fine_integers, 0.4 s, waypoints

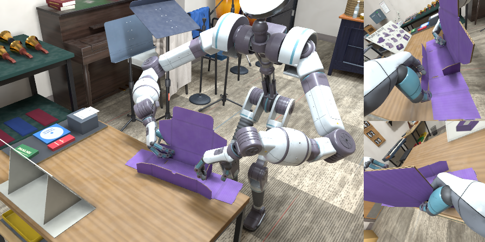R 646 -114 848, -31 80 -52, 94 17 -30, 0, tips 22 46 153, 29 62 153, 6 69 154. L 727 176 908, -9 -5 -99, -43 90 -1, 58, tips 21 -19 153, 30 -97 154, 6 -97 155. Base. Camera 1692 751 1841, -68 -52 -52, -62 78 2
64596,-11388,84841,-15122,-15389,-4973,0,2200,4568,15324,2883,6177,15339,612,6945,15365,72705,17610,90841,6631,-29721,483,5812,2091,-1890,15286,2967,-9749,15448,574,-9736,15454,0,0,0

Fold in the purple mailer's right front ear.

64420,-11366,83834,-15140,-15385,-4822,0,2409,7292,14279,2869,4696,14664,644,6184,14988,76192,20268,86419,7856,-27908,-657,5766,2099,-1892,15287,2991,-9749,15429,570,-9747,15453,5,4,1
